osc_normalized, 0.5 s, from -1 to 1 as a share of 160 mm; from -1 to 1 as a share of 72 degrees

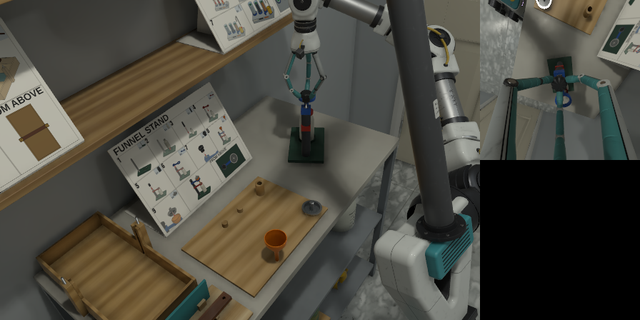R 638 -231 256, 0 0 -100, 100 2 0, 28, tips 0 -21 198, 17 9 199, -18 10 199. Base. Camera -93 604 925, 62 -47 -64, -67 -74 -10

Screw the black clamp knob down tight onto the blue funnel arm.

[0.002, 0.004, -0.081, 0.000, 0.000, 0.000, 0.85, 0.000, 0.000, 0.000, 0.000, 0.000, 0.000, 0.000, 0.000, 0.000, 0.000, 0.000, 0.000]
